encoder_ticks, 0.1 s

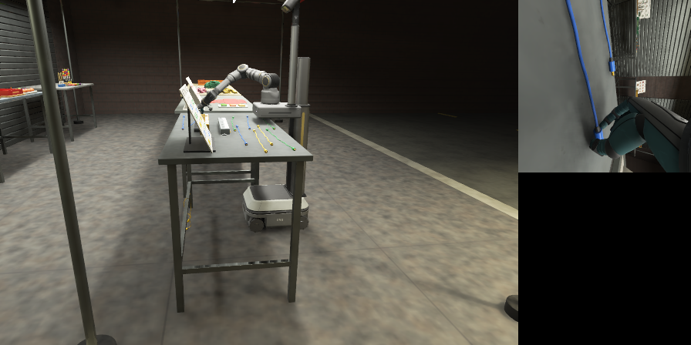R joints -126 -73 -125 94 -135 57 58, 575 -202 831, -4 -62 -79, 100 -7 0, 11, tips 12 22 104, 12 57 106, 5 36 62. Torso joints 575. Base. Camera 526 2427 1203, -15 -94 -31, -99 16 2
613,1219,625,3122,511,2694,2708,11,12,22,104,12,57,106,5,36,62,575,0,0,2048

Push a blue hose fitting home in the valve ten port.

613,1218,624,3121,512,2693,2707,5,13,27,104,13,50,106,5,37,62,575,0,0,2048
